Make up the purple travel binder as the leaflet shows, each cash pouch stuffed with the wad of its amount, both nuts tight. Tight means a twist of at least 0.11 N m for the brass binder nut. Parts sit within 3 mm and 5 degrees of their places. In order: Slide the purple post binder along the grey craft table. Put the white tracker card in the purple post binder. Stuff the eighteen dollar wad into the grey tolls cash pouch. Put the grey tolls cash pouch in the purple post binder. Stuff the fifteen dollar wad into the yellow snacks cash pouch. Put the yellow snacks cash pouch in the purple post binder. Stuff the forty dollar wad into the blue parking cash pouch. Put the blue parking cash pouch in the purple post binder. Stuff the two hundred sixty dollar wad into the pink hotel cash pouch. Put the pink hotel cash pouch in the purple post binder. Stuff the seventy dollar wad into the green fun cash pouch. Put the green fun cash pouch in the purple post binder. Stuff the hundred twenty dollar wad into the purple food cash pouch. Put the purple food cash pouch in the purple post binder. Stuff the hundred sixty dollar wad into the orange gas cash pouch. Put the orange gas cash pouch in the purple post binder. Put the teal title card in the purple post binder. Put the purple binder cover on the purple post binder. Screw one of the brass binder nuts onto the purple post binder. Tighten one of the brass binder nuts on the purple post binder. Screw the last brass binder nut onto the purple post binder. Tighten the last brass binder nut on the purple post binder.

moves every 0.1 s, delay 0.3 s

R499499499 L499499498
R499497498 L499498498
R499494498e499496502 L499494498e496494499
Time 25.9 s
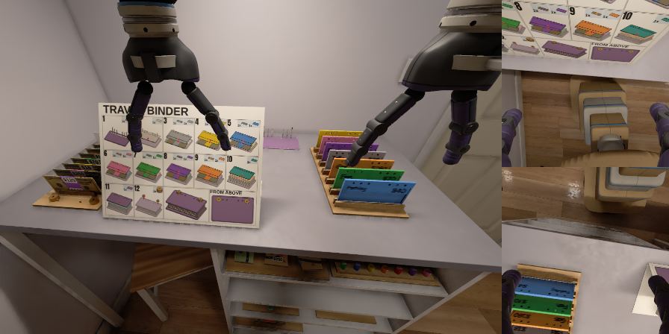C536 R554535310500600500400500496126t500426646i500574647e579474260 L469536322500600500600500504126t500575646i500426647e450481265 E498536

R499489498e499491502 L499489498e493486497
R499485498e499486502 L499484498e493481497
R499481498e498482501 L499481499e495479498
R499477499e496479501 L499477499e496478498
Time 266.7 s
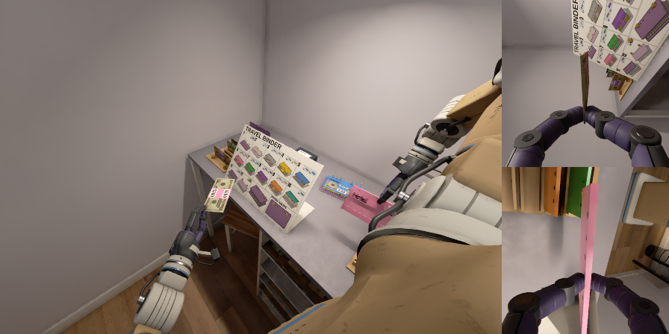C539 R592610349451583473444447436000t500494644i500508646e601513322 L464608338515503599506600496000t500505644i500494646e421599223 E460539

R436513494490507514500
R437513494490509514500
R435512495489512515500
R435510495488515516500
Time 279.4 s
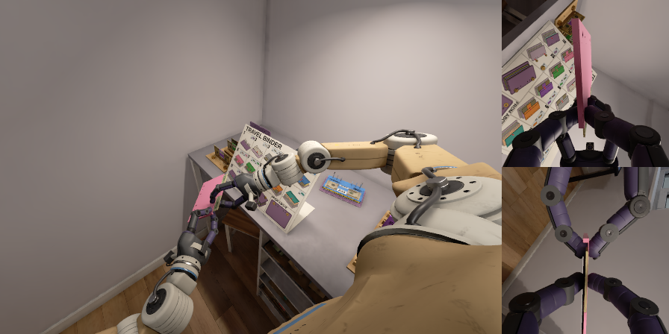C539 R472607345415552497448415507000t500494645i500508646e586559338 L469608336514509599448416515000t500505644i500493646e415578241 E460539

Ri500459468 Lt500501500i500499500
Lt500503500i500497500
Lt500504500i500495500
Lt500513500i500488500
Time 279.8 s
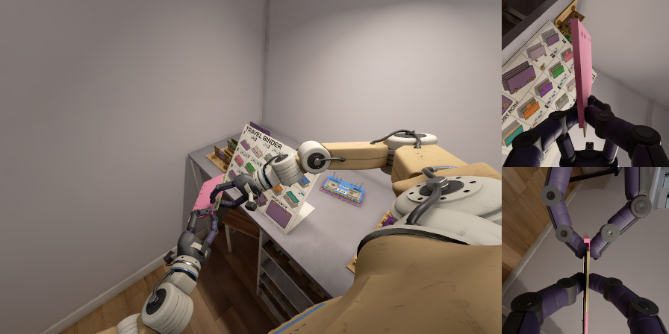C539 R472607345415552497448415507000t500495645i500508646e586559338 L469608336514509599448416515000t500506645i500492646e415578241 E460539

Lt500514501i500490501
Lt500509501
Li500498500
hold
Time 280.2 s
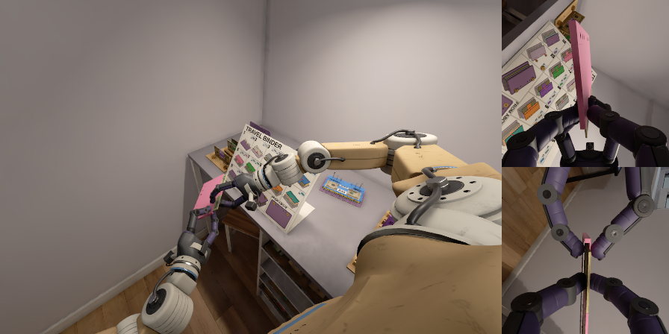C539 R472607345415552497448415507000t500495645i500508646e586559338 L469608336514509599448416515014t500515645i500484646e415578241 E460539

R500499499
R501498504501500500500 L500498495
R504495509502500499500 L499498491
R513486512506499497500 L498497485
R522477513511499495500 L497497482
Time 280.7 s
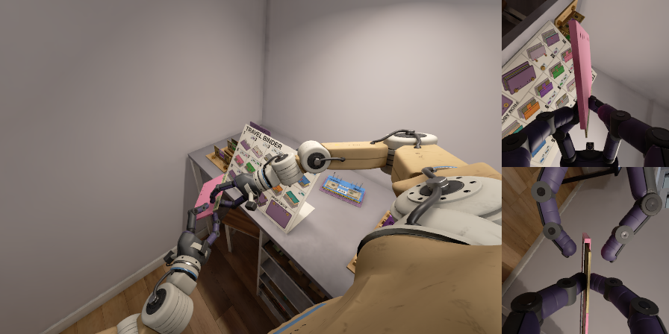C539 R472608345415552497448415507000t500495645i500508646e586559338 L469608336514509599448416515024t500521646i500480646e415578241 E460539

R532467515516499493500 L498497484e493504492
R540459518520500491500 L499498488e495506492
R544458519521500489500 L500498493e499504496
R546458521522500488500 Le499501499
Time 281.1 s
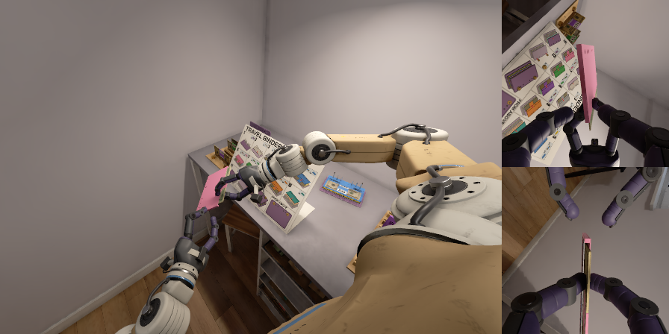C539 R479601351418557502443418497000t500495645i500508646e592550336 L468607330514509599448416515024t500521646i500480646e412579238 E460539

R547461523522501487500
R549463524522502486500
R551467524521503486500
R552471525521504485500
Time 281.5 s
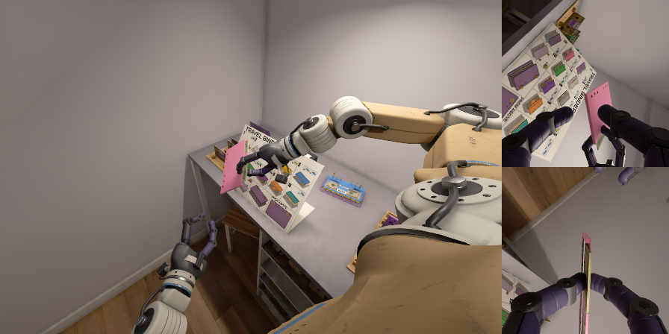C539 R497585361427565521432432474000t500495645i500508646e602538329 L468607328514509599448416515024t500521646i500480646e411580238 E460539

R553477525520505484500t500528481i500458467 L499498497499500495500e499505494
R556481527519506483500 L498499496499500488500
R556489527518507483500 L497499494498499476500
R557497527517508482500 L496499492497499466500
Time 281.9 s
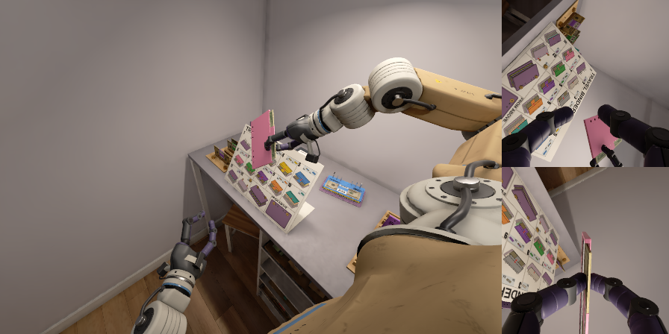C539 R519573372442568544419457460000t500495645i500508646e609531319 L468607328514509599448416515024t500521646i500480646e411581237 E460539

R557506526515509481500 L496499490496499457500
R556514525513509480500 L495499489496498452500
R553522524510509479500e502501496 L495500489496498450500e502518481
R550529522508509479500 L494500490496498451500e503516483
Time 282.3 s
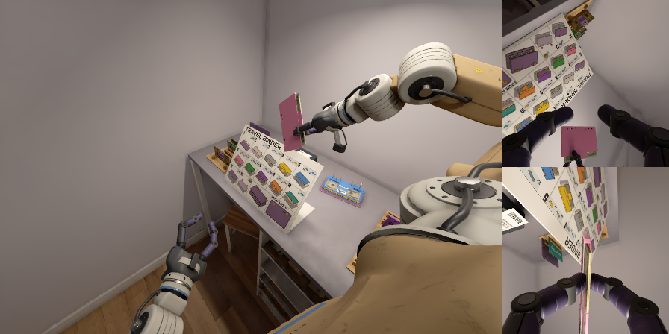C539 R543570385464566566408488462000t500495645i500508646e614527310 L467608326516507599420442517024t500521646i500480646e409587230 E460539

R548537520506509478500 L494499490495498450500e503515482
R546542516504508477500 L494499490495498450500e503514481
R543546512503508476500 L495499490494499450500
R540549509502507475500 L495499490493500450500
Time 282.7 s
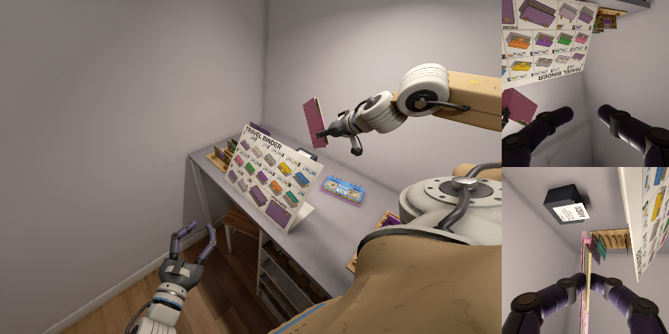C539 R565581396491563577406519473000t500495645i500508646e614527310 L464608323516502599402510515024t500521646i500480646e410594222 E460539

R536552506500506474500 L495499490493500451500
R536555504499506473500 L495499490493500451500
R534556500499505471500 L496499491494500455500e502507486
R533556497499504470500 L496499491494500460500e501505489
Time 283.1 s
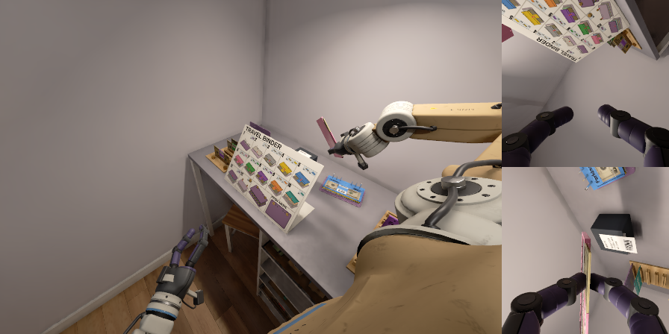C539 R583600402520559578416551483000t500495645i500508646e610532318 L462608319515501599433574510024t500521646i500480646e410599213 E460539

R532556493499503468500 L497498493496500471500
R531555489498502467500 L498499495498500482500
R527547486498500469500 L499498497499500492500
R523538485499499472500 L500499498500500497500
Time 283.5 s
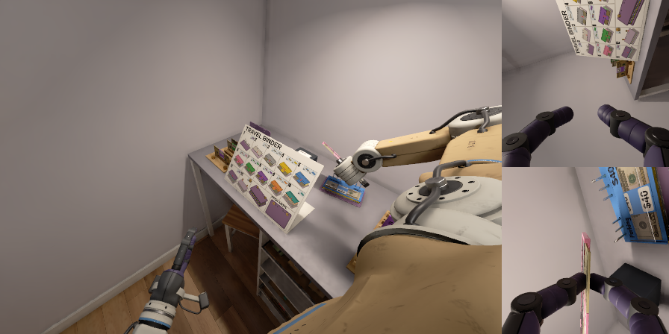C539 R598623403547546575442580486000t500495645i500508646e601547329 L461608316515501599489599501024t500521646i500480646e411602207 E460539

R515525488500499479500
R508515492500500487500
R504506495500500494500
Rt500528482i500458466
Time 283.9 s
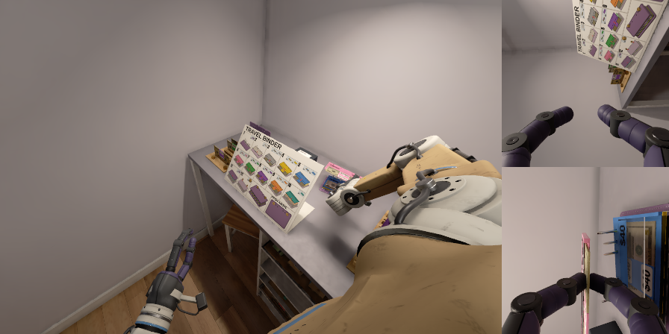C539 R610641398562525575480597484000t500495645i500508646e590566332 L460608316515500599500600500024t500521646i500480646e411602206 E460539

hold
hold
hold
R499499498499501501500
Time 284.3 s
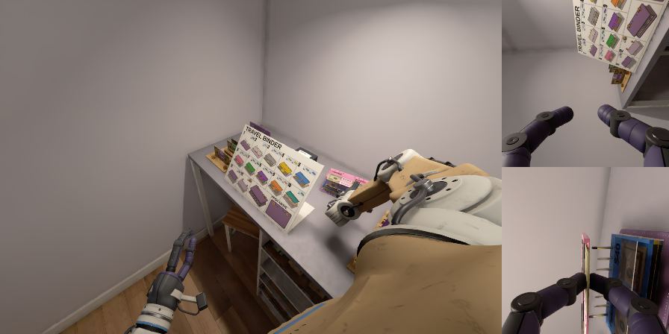C539 R611644397563520575488598484000t500495645i500508646e588569332 L460608316515500599500600500024t500521646i500480646e411602207 E460539

R499500498499501502500
R500501498499500503500
R500502498
R500503498
R499504498
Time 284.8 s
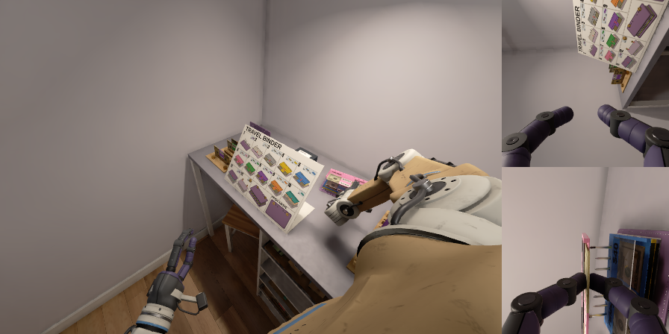C539 R611645397564522574486598483000t500495645i500508646e589569332 L460608316515500599500600500024t500521646i500480646e411602207 E460539

R499505499499500501500
R500507499498501502500
R500509499496500503500
R500509499494500504500
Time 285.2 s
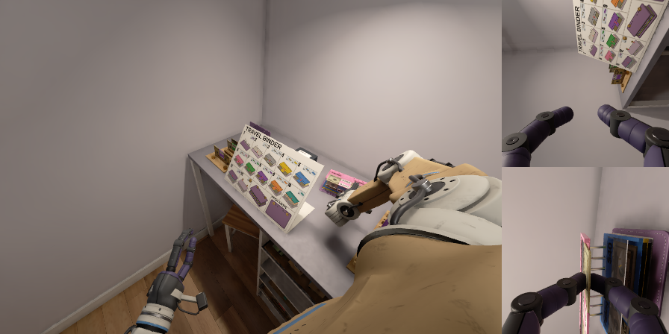C539 R611647397563523574485597483000t500495645i500508646e588570332 L460608316515500599500600500024t500521646i500480646e411602207 E460539

R501506499491500506500
R500504499489500508500
R500502499487500510500
R500502499486500511500
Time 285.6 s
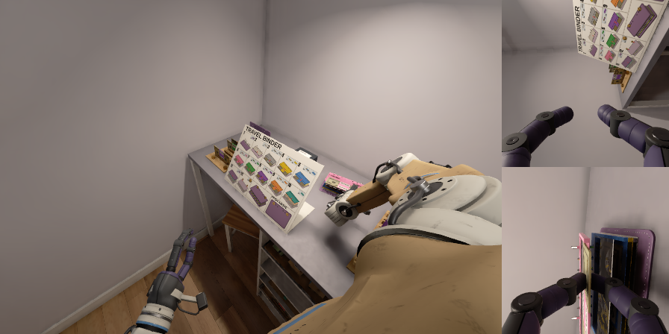C539 R611652397562531572480595476000t500495645i500508646e589570331 L460608316515500599500600500024t500521646i500480646e411602207 E460539

R500502499486500510500i500457464
R500502499487500509500
R500501499490500507500t500526483
R501500499494500505500
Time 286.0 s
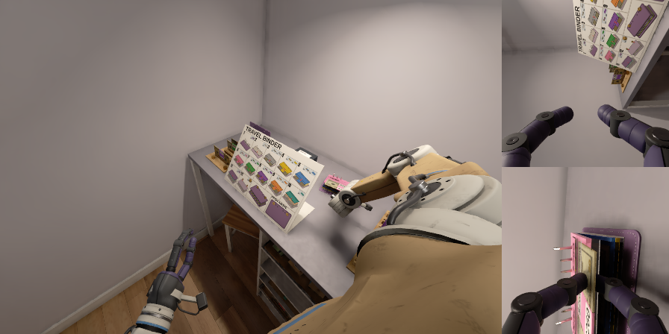C539 R611654398557552564468586459000t500496645i500508646e593563331 L460608316515500599500600500024t500521646i500480646e411602207 E460539

hold
R500498499499500501500t500525485
hold
hold
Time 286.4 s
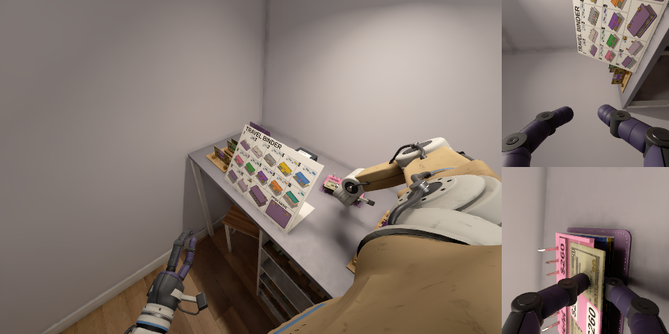C539 R611655397552563558461577450000t500497644i500509647e595560332 L460608316515500599500600500024t500521646i500480646e411602207 E460539

R501498499t500519490i500463474
R501497500t500507497i500486493
R502495501t500499500i500501500
R502494501t500497500i500503500
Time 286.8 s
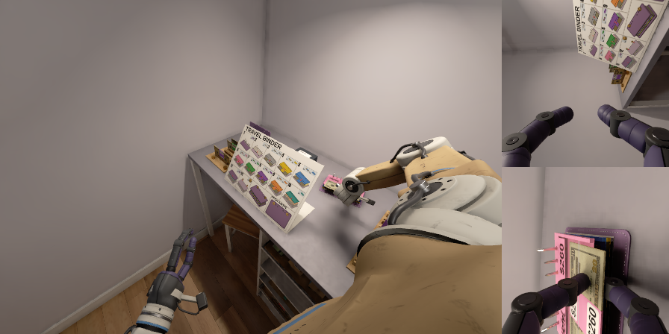C539 R611655398552564557461577450000t500497644i500509647e595560332 L460608316515500599500600500024t500521646i500480646e411602207 E460539

R502495501t500495500i500503499
R501496500t500487501i500507499
R497496495t500487502i500507499
R493496489t500491502i500504500
